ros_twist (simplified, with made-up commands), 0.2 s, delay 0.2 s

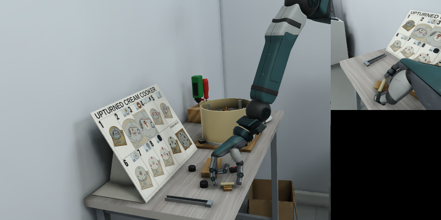R 609 -341 23, 38 18 -91, 44 -90 0, 34, tips 15 13 125, 15 81 126, 6 43 74. Base. Camera 1490 23 499, -82 -52 -25, -51 86 -10

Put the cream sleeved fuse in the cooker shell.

twist: {linear: {x: 0.000, y: 0.000, z: 0.000}, angular: {x: 0.00, y: 0.00, z: 0.00}}
gripper: {position: 0.028}
thumb: {thumb_x: 0.004, thumb_y: 0.041, thumb_z: 0.000}
index: {index_x: 0.002, index_y: -0.026, index_z: 0.000}
middle: {middle_x: 0.000, middle_y: 0.000, middle_z: 0.000}
cmd_vel: {linear: {x: 0.000, y: 0.000}, angular: {z: 0.00}}
